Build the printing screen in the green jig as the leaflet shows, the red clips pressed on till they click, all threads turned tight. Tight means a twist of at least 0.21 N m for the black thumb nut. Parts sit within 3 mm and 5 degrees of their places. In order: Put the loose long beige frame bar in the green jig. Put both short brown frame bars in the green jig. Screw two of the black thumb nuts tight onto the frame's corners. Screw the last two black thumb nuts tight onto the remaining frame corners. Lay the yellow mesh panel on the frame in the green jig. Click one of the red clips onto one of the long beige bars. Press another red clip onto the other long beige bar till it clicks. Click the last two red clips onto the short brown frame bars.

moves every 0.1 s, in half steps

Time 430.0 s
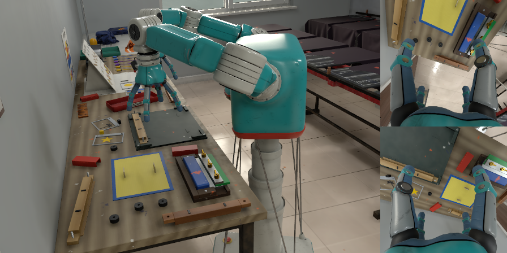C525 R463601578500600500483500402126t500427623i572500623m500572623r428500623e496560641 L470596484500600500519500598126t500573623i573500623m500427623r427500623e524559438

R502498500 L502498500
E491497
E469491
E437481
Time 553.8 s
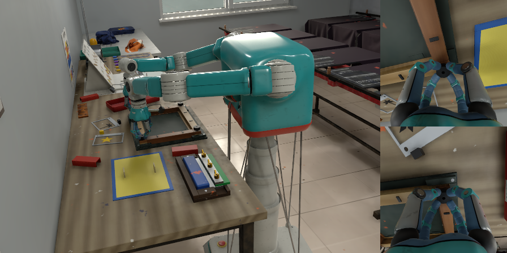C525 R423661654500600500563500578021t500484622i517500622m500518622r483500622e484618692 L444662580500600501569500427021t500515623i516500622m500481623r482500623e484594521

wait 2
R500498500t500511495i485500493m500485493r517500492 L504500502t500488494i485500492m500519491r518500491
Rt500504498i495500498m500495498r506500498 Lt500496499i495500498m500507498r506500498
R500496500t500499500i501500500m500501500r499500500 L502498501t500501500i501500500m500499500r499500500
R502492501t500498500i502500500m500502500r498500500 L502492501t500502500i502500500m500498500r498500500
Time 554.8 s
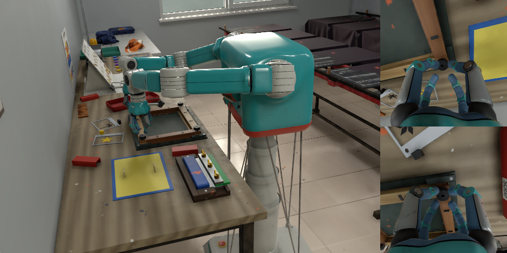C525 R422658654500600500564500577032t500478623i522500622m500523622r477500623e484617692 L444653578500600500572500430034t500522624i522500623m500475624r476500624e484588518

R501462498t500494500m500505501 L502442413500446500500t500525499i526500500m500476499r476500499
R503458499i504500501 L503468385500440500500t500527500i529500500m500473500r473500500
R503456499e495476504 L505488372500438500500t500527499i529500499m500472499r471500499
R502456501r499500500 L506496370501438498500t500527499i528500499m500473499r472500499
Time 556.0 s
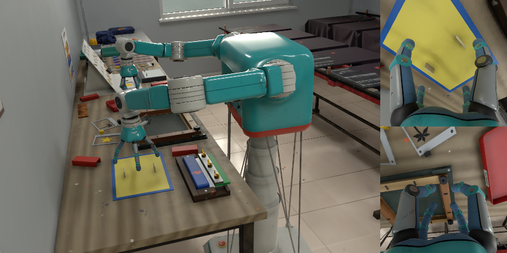C525 R423638654500600500564500577043t500472623i528500623m500529623r472500623e481604693 L445656524501600500598499522126t500573623i573500623m500427623r427500623e494584473

hold
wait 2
Li504500499r496500498
Li512500494r489500494
Li515500492r483500491
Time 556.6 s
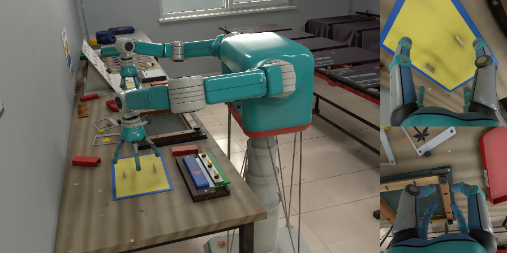C525 R423638654500600500564500577043t500472623i528500623m500529623r472500623e481604693 L445656524500600500598500522126t500573623i579500620m500427623r421500620e494584473

Li516500490r480500488
Lr487500491
Li510500493
Lr497500497
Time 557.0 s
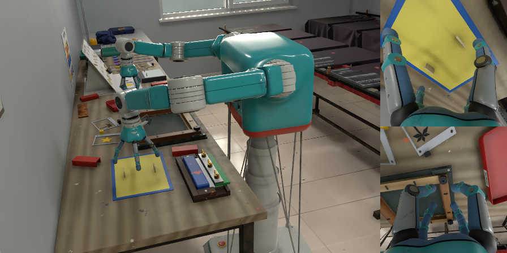C525 R423638654500600500564500577043t500472623i528500623m500529623r472500623e481604693 L445656524500600500598500522126t500573623i594500610m500427623r406500611e494584473

Lr497500497
Lr497500497
L504496509
L508496515
Li502500498
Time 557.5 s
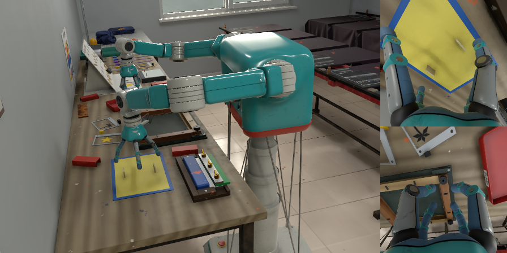C525 R423638654500600500564500577043t500472623i528500623m500529623r472500623e481604693 L446656526500600500598500522126t500573623i595500610m500427623r407500611e493584474

L503496504
hold
hold
L503514499499502502500t500495500i501500499m500505500r497500497
L503534499t500494500m500506500
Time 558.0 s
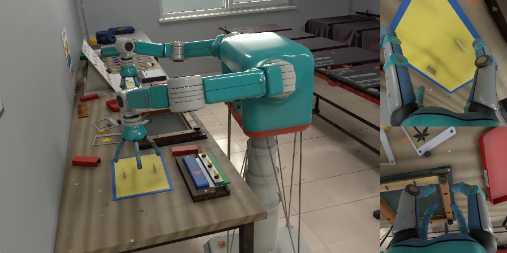C525 R423638654500600500564500577043t500472623i528500623m500529623r472500623e481604693 L446657526500600500598500521126t500572623i595500610m500429623r407500611e493584474

L503546499t500495500m500505500
L502544501t500496500i502500498m500505500
L502532501t500496500m500505500r497500497
L502518501m500505500
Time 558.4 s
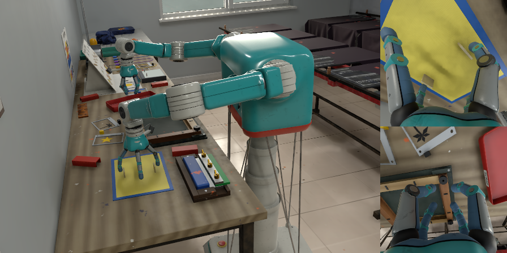C525 R423638654500600500564500577043t500472623i528500623m500529623r472500623e481604693 L446667526500600500598500521115t500565623i594500610m500436623r407500611e492590475

Lt500497500m500505500
L503500499t500497500m500505500
Lt500497500m500501500
Lt500495501i501500499m500509501r497500497
L500498500t500488502i499500501m500520501r499500500
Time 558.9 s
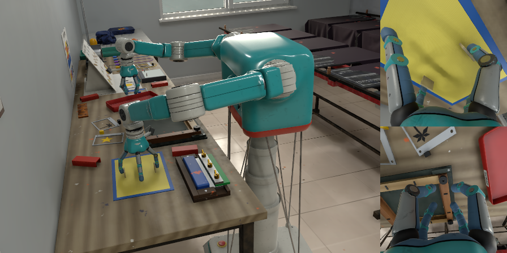C525 R423638654500600500564500577043t500472623i528500623m500529623r472500623e481604693 L446668526500600500598500521108t500562623i594500611m500440623r407500612e492590475

Lt500482502i496500503m500529500r502500502
L502498501i495500504r505500503
Lt500480501i494500504m500529499r505500504
L502494501i495500504r505500504
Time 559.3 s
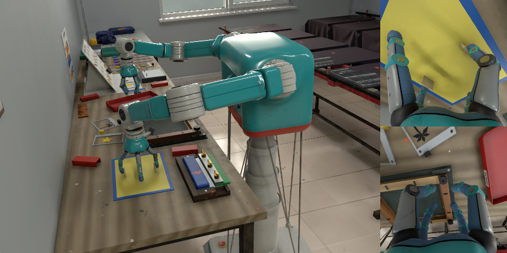C525 R423638654500600500564500577043t500472623i528500623m500529623r472500623e481604693 L446668526500600500598500521106t500561624i588500615m500442623r411500615e492591475

L502476501i494500504r506500504
L502450501502498501500i495500503r504500503
L501422498502490501500
L505402491500476500500i497500501r502500501
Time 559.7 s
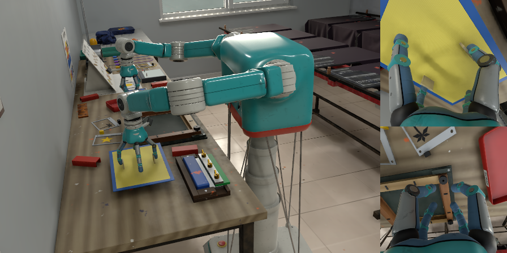C525 R423638654500600500564500577043t500472623i528500623m500529623r472500623e481605693 L446656526500600500597500526106t500561624i582500619m500442623r415500618e493586474

L508396466500448500500i497500502r500500499
L515404440500420500500i496500502r499500500e539440455
L524436409501408498500i496500502r502500501e550452443
L529466391501406498500i498500501r505500503
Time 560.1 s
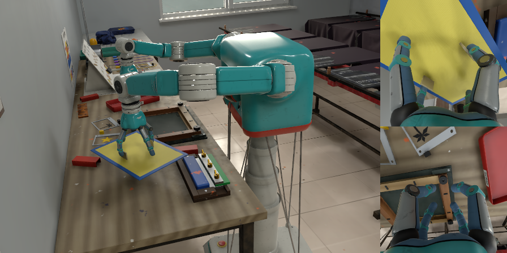C525 R423638654500600500564500577043t500472623i528500623m500529623r472500623e481604693 L449640511500600500566500575106t500561624i578500621m500442623r417500618e501574465

L526488392500416500500i498500501r504500502
L523496408500428500500
L518498435500448500500r502500501
L513498457500466500500r503500501
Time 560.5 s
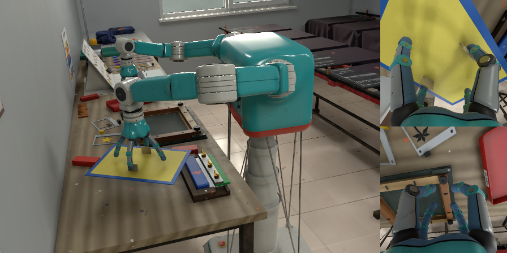C525 R423638654500600500564500577043t500472623i528500623m500529623r472500623e481604693 L453639494500600501527499596106t500561623i577500621m500442623r421500620e512572453

L507498477500482500500
hold
Lr502500501
hold
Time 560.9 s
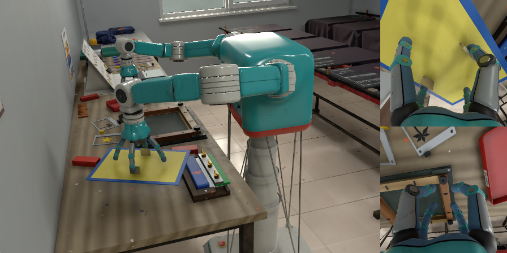C525 R423638654500600500564500577043t500472623i528500623m500529623r472500623e481604693 L454639491500600501519499598106t500561623i577500622m500442623r424500622e514572452

hold
B499500496
B498500488
B496500478
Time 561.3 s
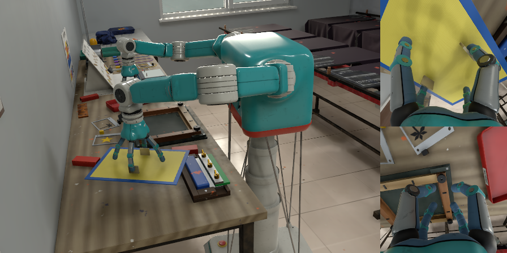C525 R424638655500600500565500576043t500472623i528500623m500529623r472500623e483604694 L453639492500600501520499598106t500561623i577500622m500442623r425500622e513572452

B494499470
R504496502 L503496504 B492499462
B490497454
R501498503500502500500 B489496446
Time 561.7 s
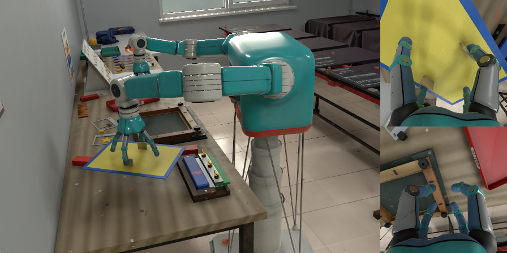C525 R437638670500600500573500569043t500472623i528500623m500529623r472500623e497604700 L448639505500600501531499595106t500561623i577500622m500442623r425500622e504572457

B488495436
R504496501 L499496502 B487493428
R502498501 B486492420
B485490410
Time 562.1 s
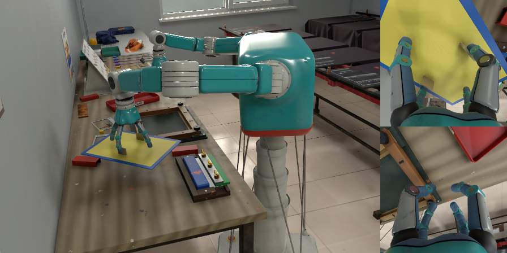C525 R460638688500600500584500555043t500472623i528500623m500529623r472500623e523604708 L442639524500600501547499588106t500561623i577500622m500442623r425500622e490572467

R502498502 L502498500500502500500 B484489403
B485487396
L500498502 B485485391
R500498500 B486483389
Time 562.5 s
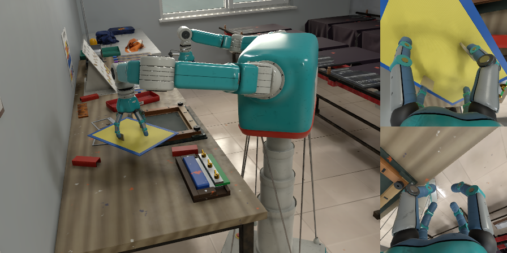C525 R494638707500600500594500535043t500472623i528500623m500529623r472500623e558604712 L439639551501600501566499575106t500561623i577500622m500442623r425500622e474572484

B486481389
B486478391
R500498500 B486476392
B486473395
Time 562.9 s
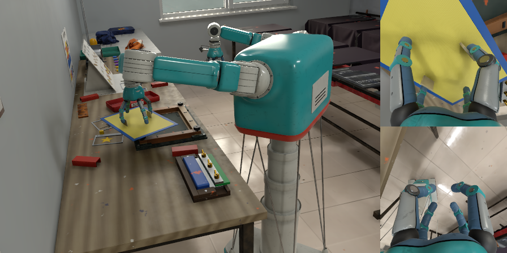C525 R527638718500600500599500514043t500472623i528500623m500529623r472500623e596604708 L441639576501600500580499560106t500561623i577500622m500442623r425500622e459572507

B486471398
B487468403
B488466408
B488464414
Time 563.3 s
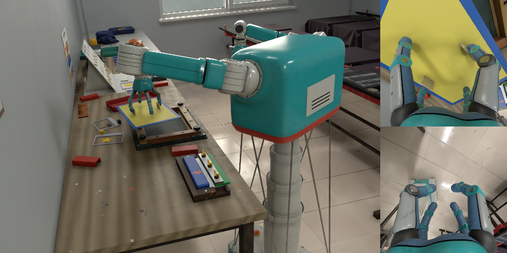C525 R560638722500600500600500494043t500472623i528500623m500529623r472500623e626604698 L447639601501600500591499542106t500561623i577500622m500442623r425500622e451572529

B489462422
B490460429
L502498499 B492458440
R497500502 B493456455
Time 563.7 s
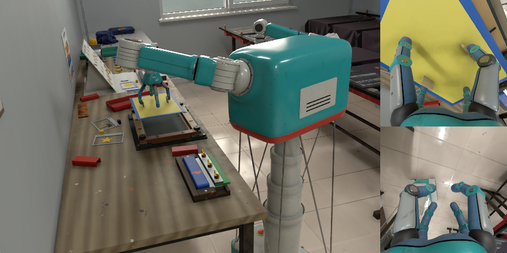C525 R589638721500600500597500476043t500472623i528500623m500529623r472500623e647604687 L456639622501600500597499525106t500561623i577500622m500442623r425500622e447572549

L499498498 B495454469
R496496498 B496453483
L503496497
R496498498 L499498496500498500500
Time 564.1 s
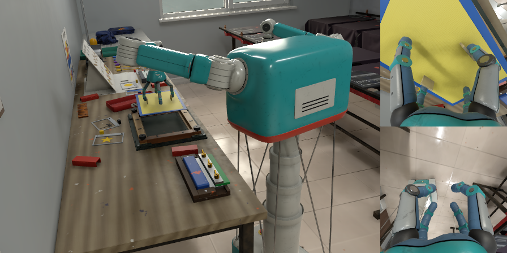C525 R596638721500600500596500471043t500472623i528500623m500529623r472500623e655604682 L458639629501600500598499520106t500561623i577500622m500442623r425500622e445572558

hold
hold
hold
hold
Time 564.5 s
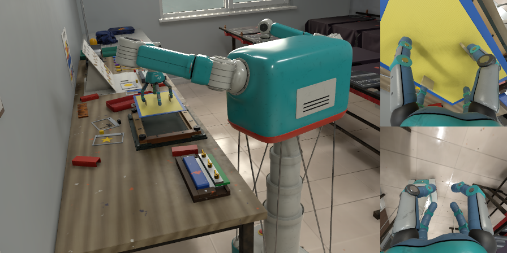C525 R593638721500600500596500472043t500472623i528500623m500529623r472500623e652604683 L457639626501600500597499522106t500561623i577500622m500442623r425500622e446572555

hold
L500496500
hold
hold
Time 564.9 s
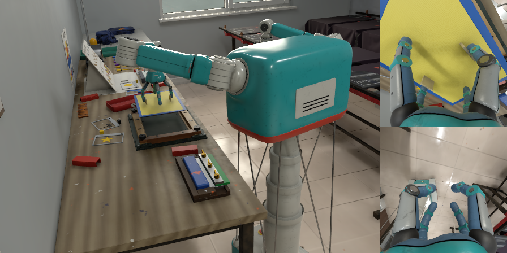C525 R594638721500600500596500472043t500472623i528500623m500529623r472500623e653604683 L458639627501600500598499522106t500561623i577500622m500442623r425500622e445572556

L506518495 B500500500
L511542494501498502500
L514564492
R509498498 L523572494
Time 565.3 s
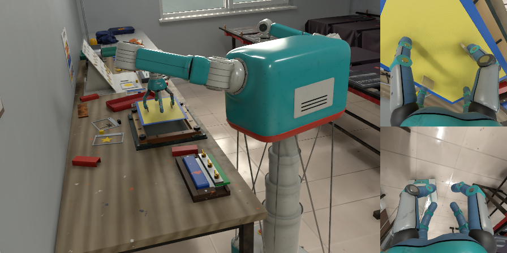C525 R593639722500600500596500472043t500472623i528500623m500528623r472500623e652604684 L459650627500600500597500523106t500561623i577500622m500442623r425500622e444575557

L522556492500498500500
R499496498 L511540491
R491498502 L501520494500498500500
L502504496
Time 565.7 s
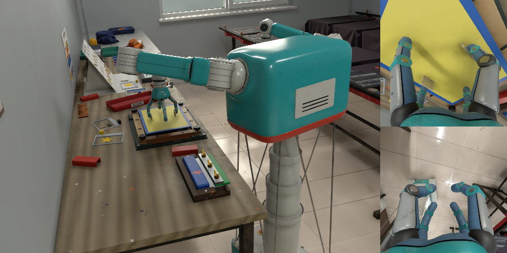C525 R594638721500600500596500472043t500472623i528500623m500528623r472500623e653604683 L462657625500600500597500524106t500561623i577500622m500442623r425500622e444580558

hold
L502496496
hold
hold
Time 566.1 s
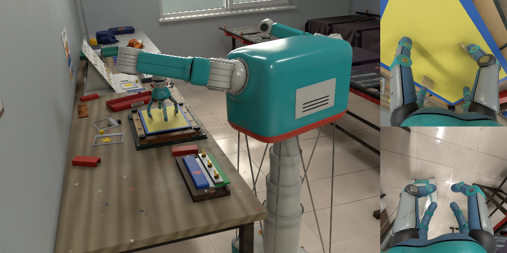C525 R594638721500600500596500472043t500472623i528500623m500528623r472500623e653604683 L462657625500600500597500524106t500561623i577500622m500442623r425500622e444580558

hold
L500498497
hold
hold
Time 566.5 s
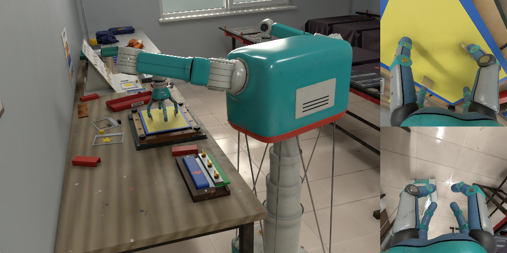C525 R594638721500600500596500472043t500472623i528500623m500528623r472500623e653604683 L462658625500600500597500524106t500561623i577500622m500442623r425500622e444580558

hold
L500498497
L499500496498500501500
L498502494
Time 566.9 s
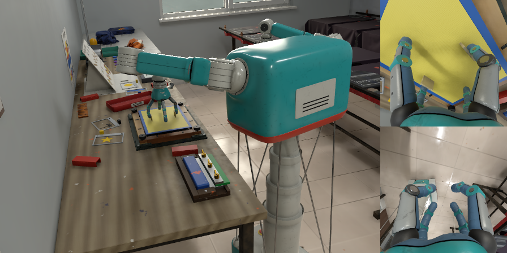C525 R594638721500600500596500472043t500472623i528500623m500528623r472500623e653604683 L462658624500600500597500524106t500561623i577500622m500442623r425500622e444580558

L500506497
L500508497
L500508500
L500508500
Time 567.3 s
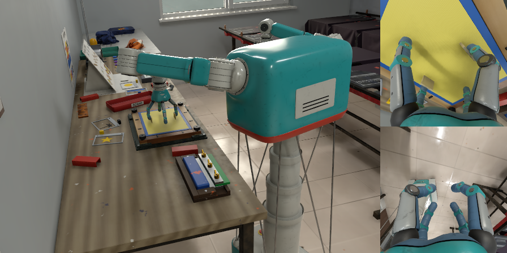C525 R594638721500600500596500472043t500472623i528500623m500528623r472500623e653604683 L461660624500600499597500524106t500561623i577500622m500442623r425500622e444581558

L502508499
L502508499
L502508499
L502508499
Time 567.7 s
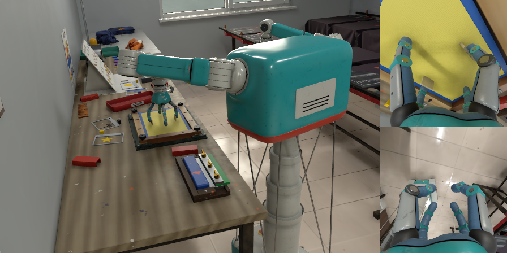C525 R594638721500600500596500472043t500472623i528500623m500528623r472500623e653604683 L462663624500600499597500524106t500561623i577500622m500442623r425500622e444582559

L500508497
L499510498
R499498498 L499514498
L500508500
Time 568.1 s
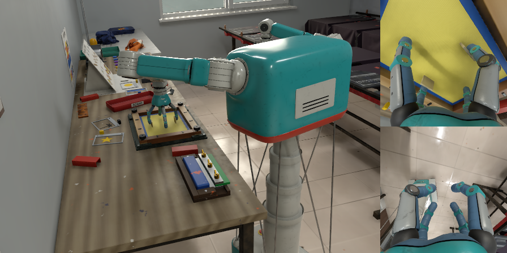C525 R594638721500600500596500472043t500472623i528500623m500528623r472500623e653604683 L461665624500600499597500524106t500561623i577500622m500442623r425500622e444584559

L502500499500500500500
hold
hold
Lt500482501m500525500
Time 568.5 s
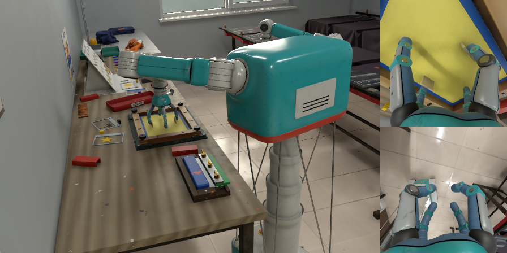C525 R594638721500600500596500472043t500472623i528500623m500528623r472500623e653604683 L461665624500600499597500524106t500561623i577500622m500442623r425500622e444584559

Lt500485502i499500500m500523501
Lt500495502i498500500m500509503r501500500
Lt500505501i497500501m500495502r502500501
Lt500509500i497500501m500490500r502500501
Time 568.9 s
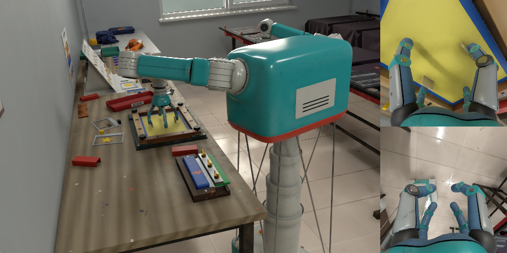C525 R594638721500600500596500472043t500472623i528500623m500528623r472500623e653604683 L461665624500600499597500524109t500563624i575500622m500440625r426500622e444584559

hold
Lt500506499m500490498
Lt500503499
hold
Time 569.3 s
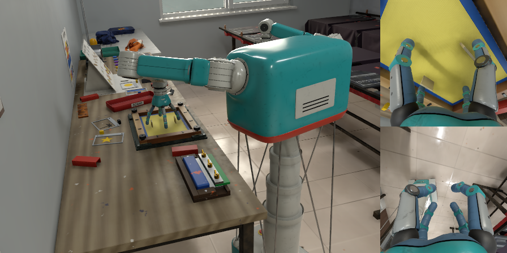C525 R594638721500600500596500472043t500472623i528500623m500528623r472500623e653604683 L461665624500600499597500524126t500572623i573500623m500428623r427500623e444584559

L502494499t500496500i495500501m500504500r504500500
L502474499t500488500i487500500m500512500r512500500
L500450497502500499500t500488500m500512500r512500500e499472486
L494422492502496499500t500491499i489500499m500510499r511500499e498458476
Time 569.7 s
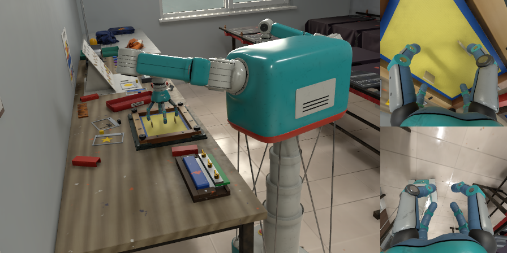C525 R594638721500600500596500472043t500472623i528500623m500528623r472500623e652604683 L461659624500600500597500524108t500561624i561500623m500439624r439500623e444581558

L484408480500494500500t500494500i489500500m500511500r511500500e497452461
R502496499 L459418453500492500500t500495500i488500500m500511500r511500500e494458438
L435442426500490500500t500495500i494500500m500505500r505500500
L420470408500490500500t500494500i495500500m500504500r505500500
